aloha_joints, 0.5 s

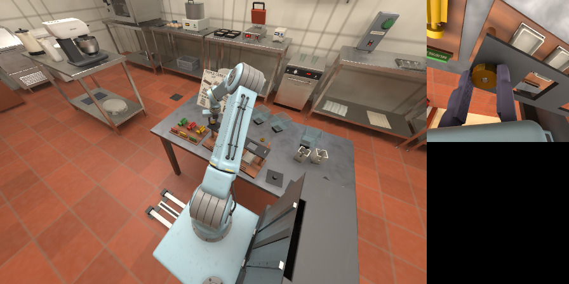R joints 82 49 34 94 -50 56 -171, 334 -484 161, 0 -1 -100, -83 -56 0, 30. Torso joints 534. Base. Camera -19 119 777, 34 -55 -76, -85 -52 0
[1.430, 0.858, 0.594, 1.639, -0.874, 0.974, -2.993, 0.42, 0.534, 0.000, 0.000, 0.000]

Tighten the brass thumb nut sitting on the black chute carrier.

[1.334, 0.798, 0.438, 1.689, -0.699, 0.877, -2.206, 0.02, 0.534, 0.000, 0.000, 0.000]
